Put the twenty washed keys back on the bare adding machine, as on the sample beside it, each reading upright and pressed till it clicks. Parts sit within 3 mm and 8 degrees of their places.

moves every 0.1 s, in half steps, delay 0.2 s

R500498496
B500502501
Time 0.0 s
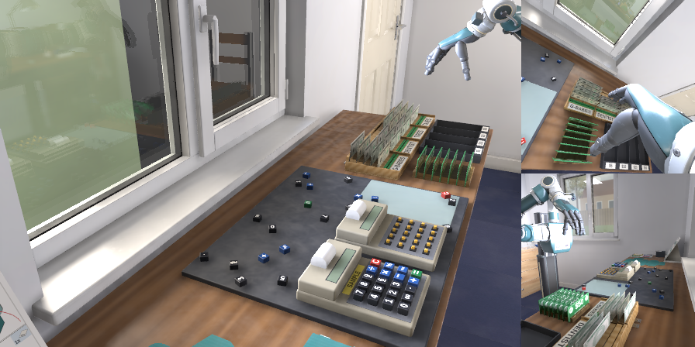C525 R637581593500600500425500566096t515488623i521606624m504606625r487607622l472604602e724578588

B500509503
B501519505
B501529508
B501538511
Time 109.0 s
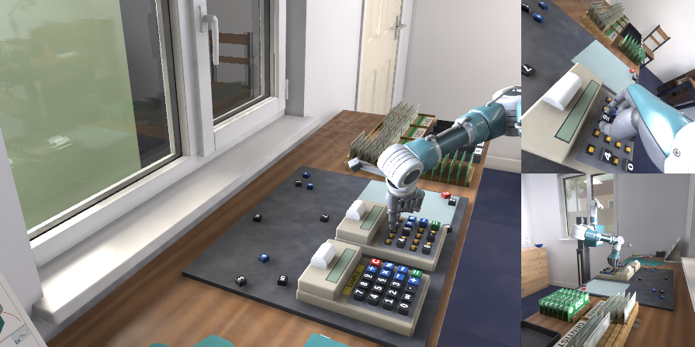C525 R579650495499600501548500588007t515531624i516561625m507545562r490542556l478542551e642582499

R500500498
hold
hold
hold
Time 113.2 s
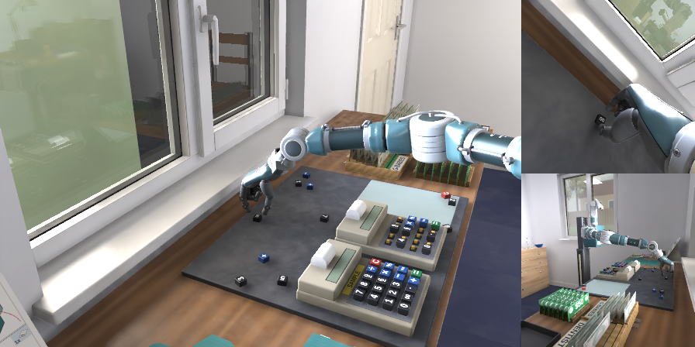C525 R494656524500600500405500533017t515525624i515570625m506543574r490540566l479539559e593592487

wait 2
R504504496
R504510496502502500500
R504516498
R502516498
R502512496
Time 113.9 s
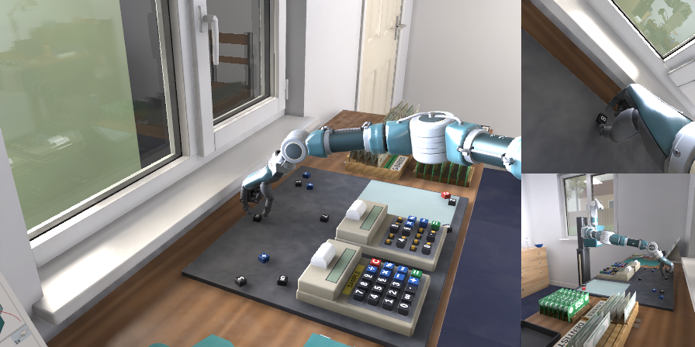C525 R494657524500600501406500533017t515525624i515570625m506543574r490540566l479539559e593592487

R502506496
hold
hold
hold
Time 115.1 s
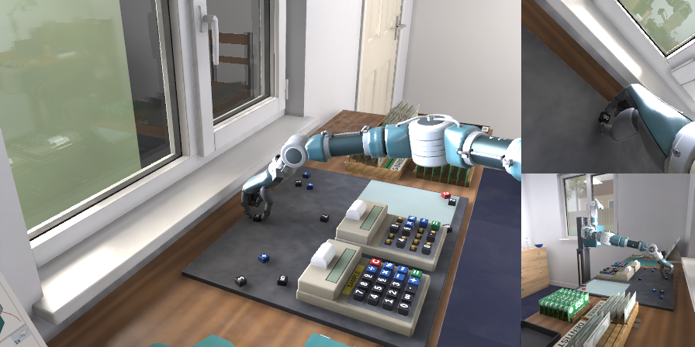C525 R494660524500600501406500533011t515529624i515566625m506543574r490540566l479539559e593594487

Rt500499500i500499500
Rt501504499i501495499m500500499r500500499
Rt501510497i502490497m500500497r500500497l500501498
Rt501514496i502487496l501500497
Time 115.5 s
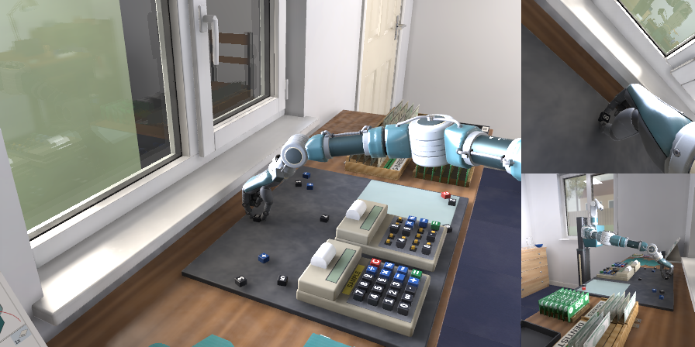C525 R494660524500600501406500533008t515530624i515563626m506543574r490540566l479539559e593594487

R502496496m500500497r500500497l501500497
R502490496t501514496i501487495m500500497r500500497l501500498
R506476496500498500500m500500497r500500497l500500498
R511460493500492500500i502487496m500500497r500500497l500500498
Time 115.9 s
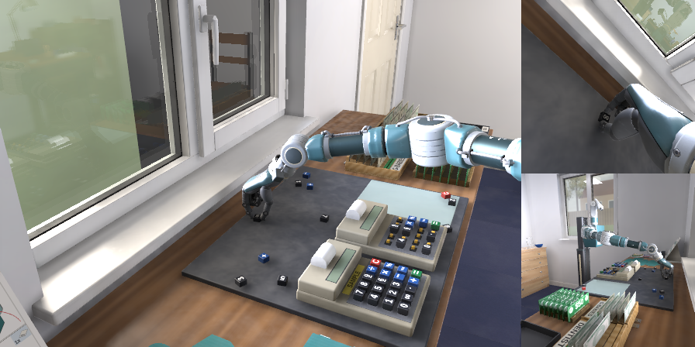C525 R494660524500600501406500533006t515532624i516562625m506544571r490540563l479539556e593594487

R527446486500478502500t502514496m500500497r500500497l500500498
R550438474500458500500
R572440466500442500500m500500497r500501498l500501498
R583448459500430500500e576492528
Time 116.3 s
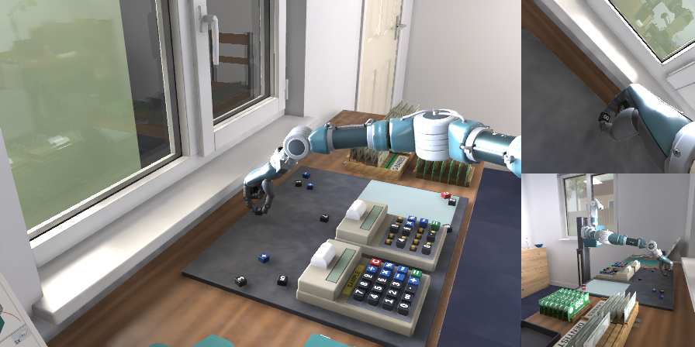C525 R497652522499600501403499523006t515532624i515562625m506544567r490540559l479539553e601590491

R587460457500424500500m500500497r500501498l500501499e568496521
R589466455500424500500
R589474455498424498500
R589478457498422498500m500501499r499501499l500501499
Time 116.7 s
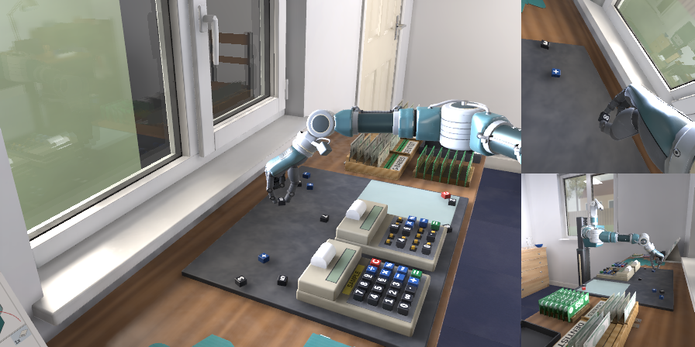C525 R514642515499600502403499475006t515532624i515562625m506544564r491541557l479540552e617589497

R589482457498422498500
R591486457500422498500e530500504
R591490455500422498500r500502499l500501500e524494504
R589492455498422498500
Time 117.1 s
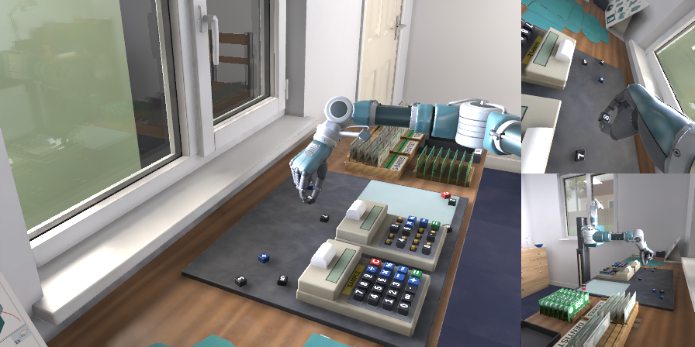C525 R530638508499600501425500434006t515532624i515562625m506545563r490542556l478541551e623589498

R589494457498424498500
R589496457498424498500
R589498457500424498500
R589500457500422498500
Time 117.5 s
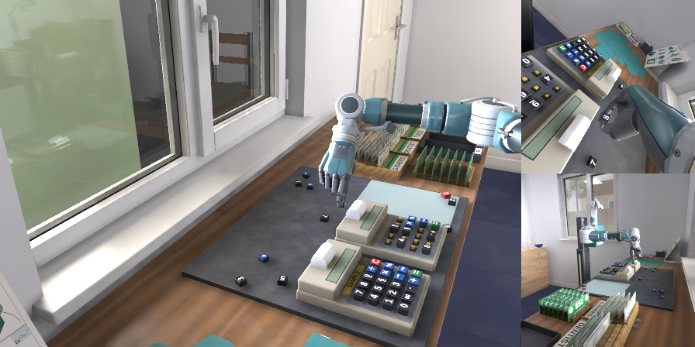C525 R548637499498600501470501405006t515532624i515562625m506545563r490543555l478542551e630589498

R589504457500422498500e532496500
R589508457500422498500e532496500
R589512455500424498500e534494499
R589516455500424498500
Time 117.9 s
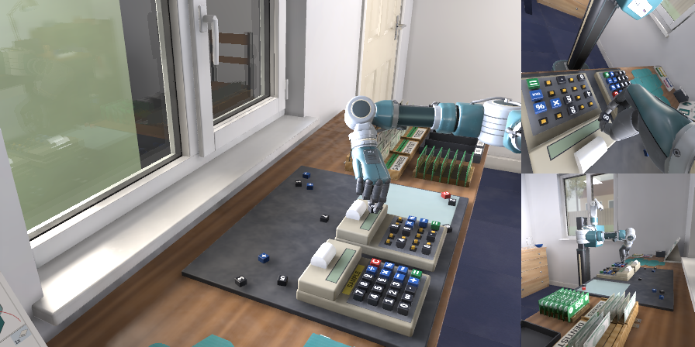C525 R566637491498600501523501403006t515532624i515562625m506545563r490543555l478542551e636588499

R585520459500428498500
R577524464500434498500
R562530469500446498500
R544534476500460498500
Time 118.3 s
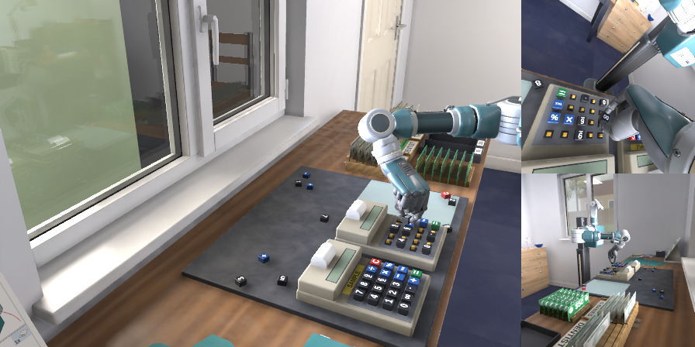C525 R584640483498600501569502428006t515532624i515562625m506545563r490543555l478542551e645588498

R527532486500476498500
R513522491
R506512496
R502504498500500500500
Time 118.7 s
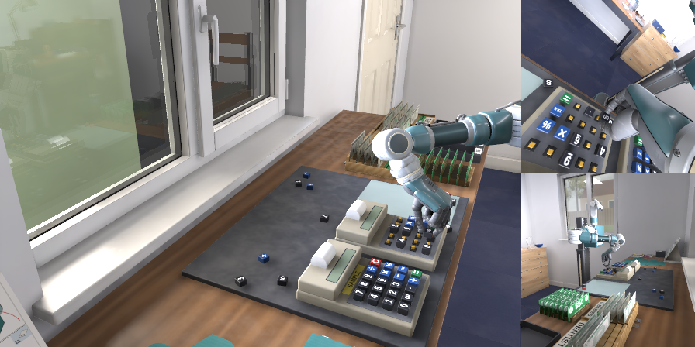C525 R594647478499600500588501453006t515532624i515562625m506545563r490543555l478542551e649589497

hold
hold
hold
hold
hold
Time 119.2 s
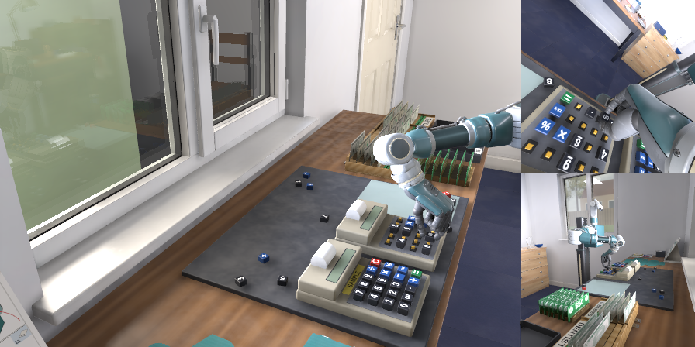C525 R594648478499600500588501453006t515532624i515562625m506545563r490543555l478542551e649589497

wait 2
R500502496
R500508496500500498500
R502512496
R502514498
R502510498
R500506498
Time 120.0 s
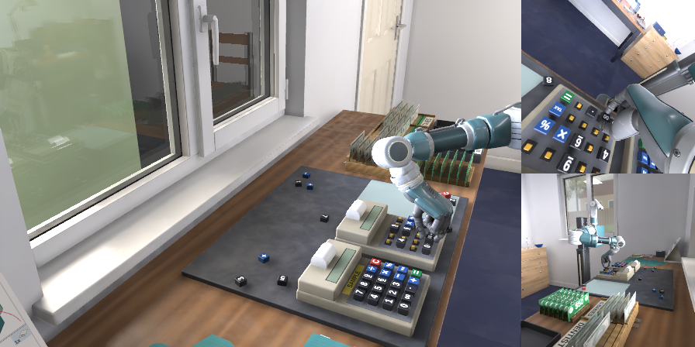C525 R594650478500600500588500453006t515532624i515562625m506545563r490543555l478542551e649590497

hold
hold
hold
hold
hold
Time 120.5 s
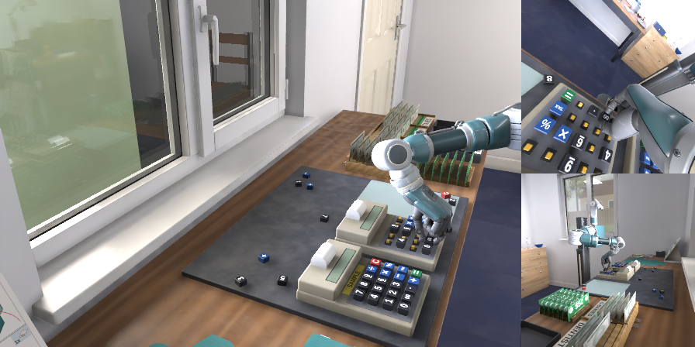C525 R594651478500600500588500453006t515532624i515562625m506545563r490543555l478542551e648590497

hold
hold
R500500498
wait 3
Rt500506498i501493498
Rt500499500i500499500
Ri500501500
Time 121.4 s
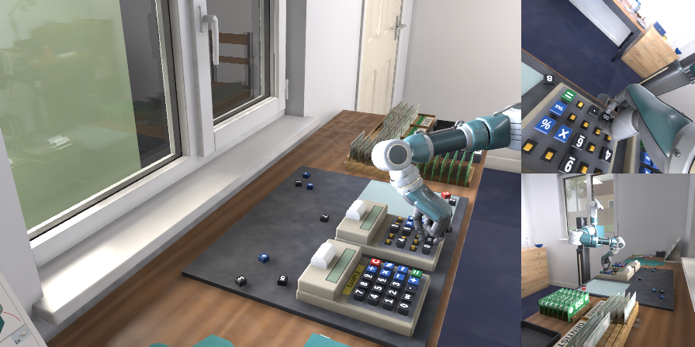C525 R594651478500600500588500453006t515532624i515562625m506545563r490543555l478542551e648590497

Rt500499500i500502500
Rt500498500i500502500
Rt500497500i500502500
Rt500495500i500505500m500499504r500498504l501498502
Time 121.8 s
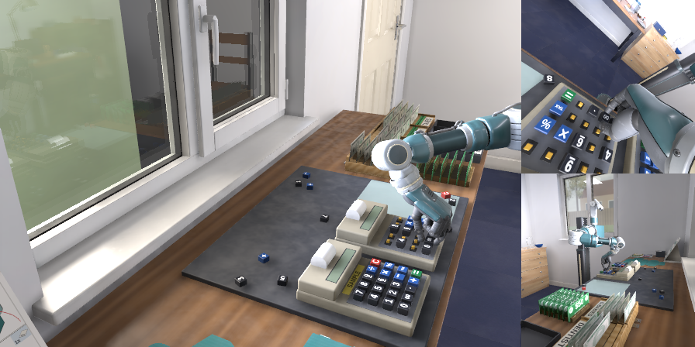C525 R594651478500600500588500453009t515530624i515564626m506545563r490543555l478542551e648590497

Ri500504500l500499503
Rt500497500m500500506r500498507l501498506
Rm500500506r500500504l500499504
R500492498m500500503r500500502
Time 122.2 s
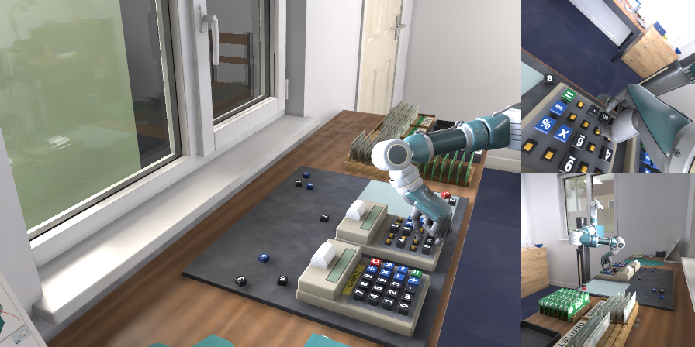C525 R594651478500600500588500453016t515526624i515569626m506544566r490541559l478541553e648590497

R500482498m500500502r500500502l500500502
R494472494500504500500m500500502
R479466492500510500500r500500502
R455462487500520500500m500500502r500500502l501500501
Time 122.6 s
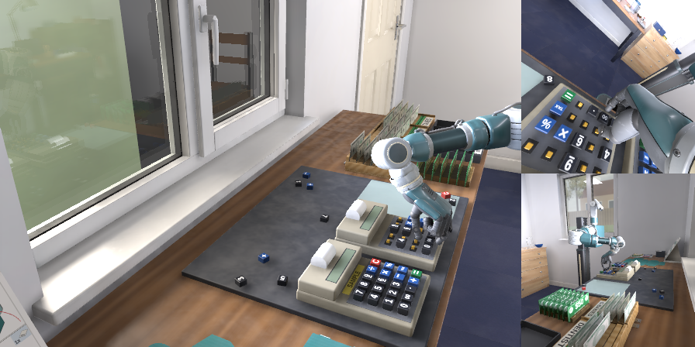C525 R594649478500600500588500452017t515525624i515569626m507544571r490541563l478540557e648590498

R430458481500532500500m500500502
R410458473500540500500r500499501e432494505
R393458468500548500500r500499501l500500501e422494502
R387462467500552500500e418496498
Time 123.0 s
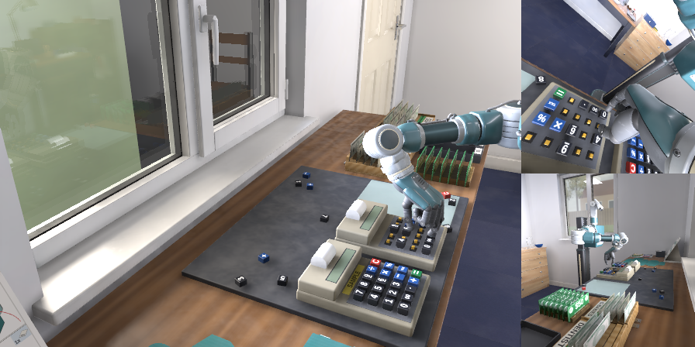C525 R586642476500600500581500441017t515525624i515569626m507543573r490541565l479540559e642590498

R385466467500554502500e423494496
R383470467500554502500
R383476467500554502500
R381484467500554502500
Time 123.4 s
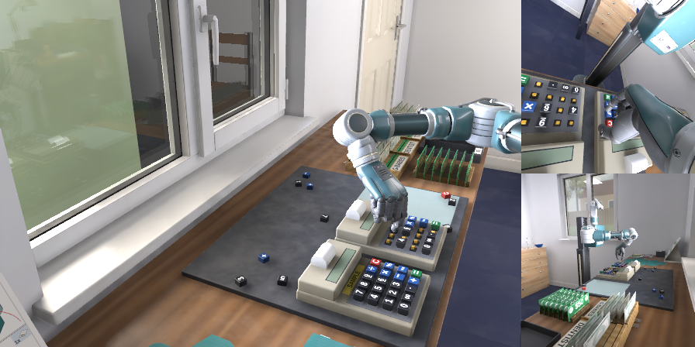C525 R560634469500600500551500414017t515525624i515569626m507543574r490540566l479540560e621588498

R381494467500554502500
R381506467502554502500
R381520467502554502500e430506473
R389540469500552502500e436512473
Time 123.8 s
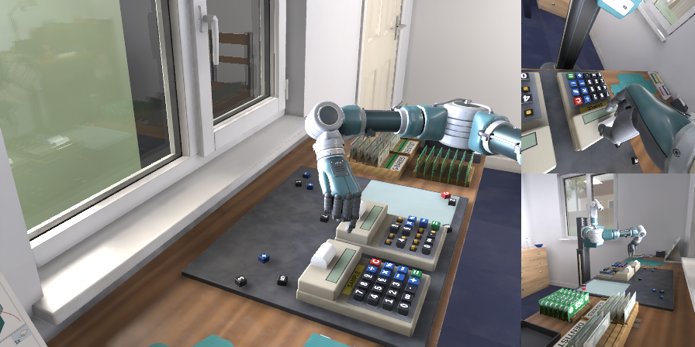C525 R538631463500600499520499402017t515525624i515569626m507543574r490540566l479540560e610588495

R401564472500546502500
R424582478502536502500
R449588486502524502500
R475580492502514502500
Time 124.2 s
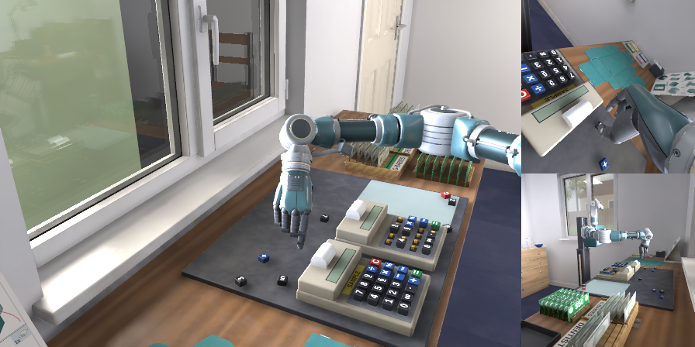C525 R515638457500600499484499401017t515525624i515569626m507543574r490540566l479540560e596591489

R492562497
R498536498
R502516498500500502500
R502502498
